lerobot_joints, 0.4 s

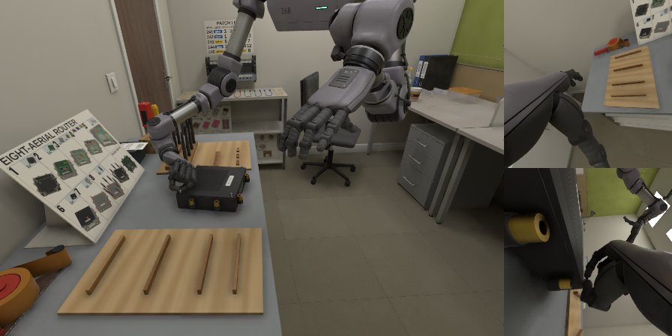R joints 17 11 57 89 -74 -152, 520 -154 925, 66 47 -59, -35 88 32, 0, tips 16 36 108, 21 54 110, 5 44 66, -12 41 59, -27 39 54. L joints 9 11 127 19 -98 -4, 470 279 1171, 0 0 -100, -96 26 0, 96, tips 15 37 107, 29 -132 104, 5 -133 105, -19 -133 101, -45 -125 82. Torso joints 678. Base. Camera 893 470 1366, -67 -58 -47, -64 77 -3
{"right_j1.pos": 17.1, "right_j2.pos": 11.1, "right_j3.pos": 56.8, "right_j4.pos": 88.6, "right_j5.pos": -73.7, "right_j6.pos": -152.4, "right_grip.pos": 0, "right_thumb_x.pos": 16.0, "right_thumb_y.pos": 35.8, "right_thumb_z.pos": 108.0, "right_index_x.pos": 21.5, "right_index_y.pos": 54.0, "right_index_z.pos": 109.7, "right_middle_x.pos": 5.0, "right_middle_y.pos": 44.3, "right_middle_z.pos": 66.4, "right_ring_x.pos": -11.6, "right_ring_y.pos": 41.3, "right_ring_z.pos": 58.9, "right_little_x.pos": -27.4, "right_little_y.pos": 38.6, "right_little_z.pos": 53.6, "left_j1.pos": 8.9, "left_j2.pos": 11.5, "left_j3.pos": 126.8, "left_j4.pos": 19.3, "left_j5.pos": -97.8, "left_j6.pos": -4.1, "left_grip.pos": 100, "left_thumb_x.pos": 14.9, "left_thumb_y.pos": 37.5, "left_thumb_z.pos": 106.9, "left_index_x.pos": 29.0, "left_index_y.pos": -132.4, "left_index_z.pos": 104.4, "left_middle_x.pos": 5.0, "left_middle_y.pos": -133.5, "left_middle_z.pos": 105.2, "left_ring_x.pos": -18.9, "left_ring_y.pos": -132.6, "left_ring_z.pos": 101.4, "left_little_x.pos": -45.0, "left_little_y.pos": -125.1, "left_little_z.pos": 81.6, "t1.pos": 678.2, "forward.pos": 0.0, "left.pos": 0.0, "turn_left.pos": 0.0}

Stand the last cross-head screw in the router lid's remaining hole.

{"right_j1.pos": 17.1, "right_j2.pos": 11.2, "right_j3.pos": 56.5, "right_j4.pos": 88.7, "right_j5.pos": -73.8, "right_j6.pos": -152.7, "right_grip.pos": 0, "right_thumb_x.pos": 17.0, "right_thumb_y.pos": 39.4, "right_thumb_z.pos": 106.2, "right_index_x.pos": 21.5, "right_index_y.pos": 51.2, "right_index_z.pos": 108.4, "right_middle_x.pos": 5.0, "right_middle_y.pos": 44.4, "right_middle_z.pos": 66.5, "right_ring_x.pos": -11.4, "right_ring_y.pos": 41.4, "right_ring_z.pos": 58.9, "right_little_x.pos": -27.1, "right_little_y.pos": 38.7, "right_little_z.pos": 53.5, "left_j1.pos": 8.8, "left_j2.pos": 11.5, "left_j3.pos": 126.8, "left_j4.pos": 19.3, "left_j5.pos": -97.8, "left_j6.pos": -4.1, "left_grip.pos": 100, "left_thumb_x.pos": 15.0, "left_thumb_y.pos": 37.5, "left_thumb_z.pos": 106.8, "left_index_x.pos": 29.5, "left_index_y.pos": -132.3, "left_index_z.pos": 103.9, "left_middle_x.pos": 5.0, "left_middle_y.pos": -133.9, "left_middle_z.pos": 104.8, "left_ring_x.pos": -19.1, "left_ring_y.pos": -133.1, "left_ring_z.pos": 101.3, "left_little_x.pos": -45.3, "left_little_y.pos": -125.2, "left_little_z.pos": 81.6, "t1.pos": 678.2, "forward.pos": 0.0, "left.pos": 0.0, "turn_left.pos": 0.0}
